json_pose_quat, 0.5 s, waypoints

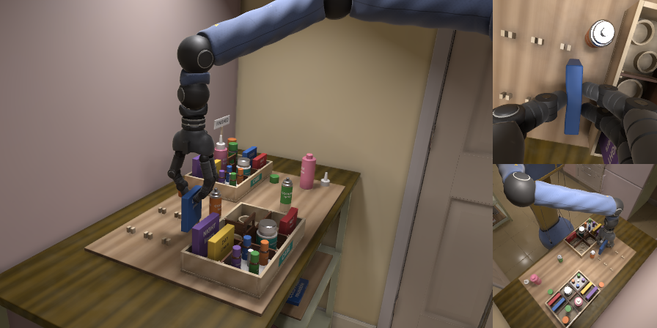R 852 -123 141, 0 0 -100, -99 -14 0, 16, tips 0 -21 177, 15 17 179, -15 18 179. Base. Camera 330 689 568, 39 -86 -34, -90 -43 5
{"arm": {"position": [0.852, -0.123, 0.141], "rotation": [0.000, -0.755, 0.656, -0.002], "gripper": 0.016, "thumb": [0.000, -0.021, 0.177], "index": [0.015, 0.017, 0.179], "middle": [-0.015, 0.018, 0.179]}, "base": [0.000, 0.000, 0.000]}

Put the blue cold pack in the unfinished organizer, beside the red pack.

{"arm": {"position": [0.798, -0.148, 0.231], "rotation": [-0.001, -0.743, 0.669, -0.005], "gripper": 0.000, "thumb": [0.000, -0.018, 0.176], "index": [0.015, 0.011, 0.178], "middle": [-0.015, 0.015, 0.178]}}
